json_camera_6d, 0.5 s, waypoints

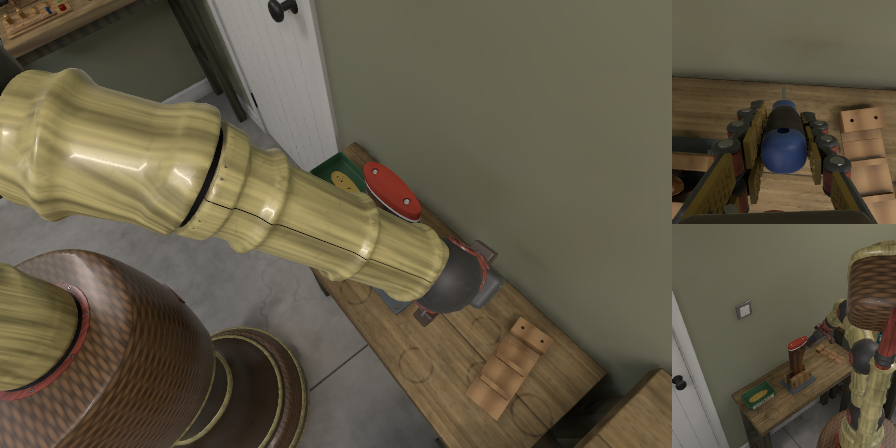R 256 82 642, 50 9 86, 66 59 -45, 30. Base. Camera 813, -13 -50 -86
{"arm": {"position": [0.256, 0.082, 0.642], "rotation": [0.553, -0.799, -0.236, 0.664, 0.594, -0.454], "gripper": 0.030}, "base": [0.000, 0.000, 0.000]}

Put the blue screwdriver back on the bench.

{"arm": {"position": [0.246, 0.132, 0.694], "rotation": [0.604, -0.786, -0.133, 0.665, 0.589, -0.459], "gripper": 0.000}, "base": [0.000, -0.001, 0.000]}
